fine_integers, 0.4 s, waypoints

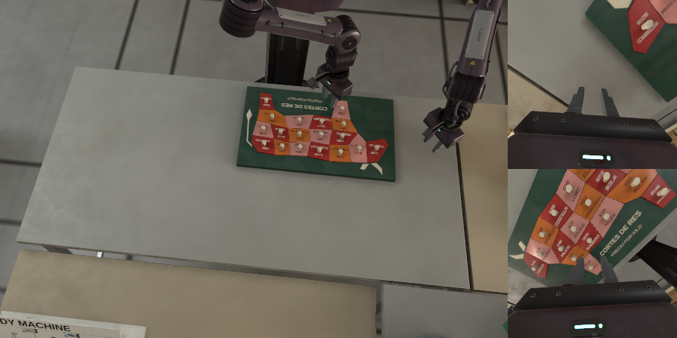R 368 72 128, 0 0 -100, -83 -56 0, 30. L 520 381 86, 0 0 -100, -89 -46 0, 30. Base. Camera 1201 -224 1345, -44 3 -90, 6 100 1
36828,7185,12823,-27682,14757,-16,3043,52048,38057,8574,26804,-16298,12,3020,0,0,0

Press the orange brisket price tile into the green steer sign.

36449,6309,13678,-27752,14764,51,3043,52071,38141,8455,26797,-16293,4,3020,-14,5,2
